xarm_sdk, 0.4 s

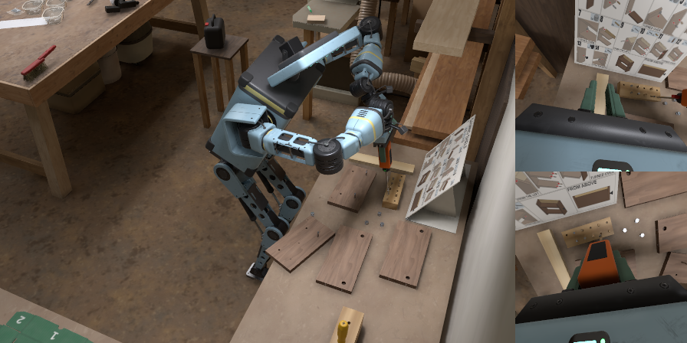R 527 -47 1002, 21 -6 -98, -1 -100 6, 42. L 504 172 993, 71 0 -70, 1 -100 0, 18. Base. Camera 771 -1571 2312, -34 65 -68, 90 42 -5
right.set_servo_cartesian([527.4, -46.7, 1001.8, 176.4, -11.9, 0.3])
right.set_gripper_position(323)
left.set_servo_cartesian([503.8, 171.9, 993.3, 179.9, -45.4, 0.5])
left.set_gripper_position(136)
base.move(0.0, 0.0, 0.0)

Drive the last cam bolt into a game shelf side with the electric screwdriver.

right.set_servo_cartesian([529.0, -47.1, 996.1, 176.4, -11.9, 0.3])
right.set_gripper_position(246)
left.set_servo_cartesian([503.7, 171.8, 993.4, 179.9, -45.4, 0.5])
base.move(0.0, -0.2, 0.0)
